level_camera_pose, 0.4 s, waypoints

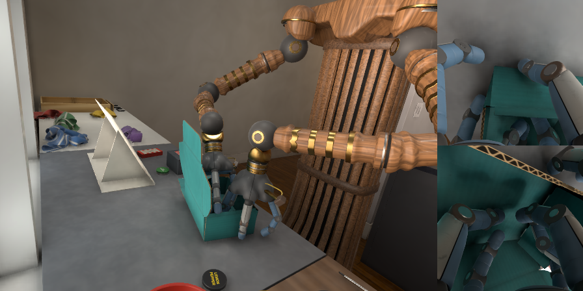R 44 424 709, 17 86 -48, -5 -48 -88, 122, tips 0 -24 179, 25 0 179, 2 117 175, -25 0 178. L 128 440 647, -5 100 -3, -24 -4 -97, 71, tips 0 30 186, 60 -1 175, 8 -61 175, -39 -4 180. Base. Camera 1323, 3 29 96, 99 -11 0
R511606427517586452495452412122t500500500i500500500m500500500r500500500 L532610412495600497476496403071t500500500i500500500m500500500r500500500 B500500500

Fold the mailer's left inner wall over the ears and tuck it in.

R511608428517588456495456410107i500500499m497483506r500501499 L532610410495600497476496403068t500497499r506504497
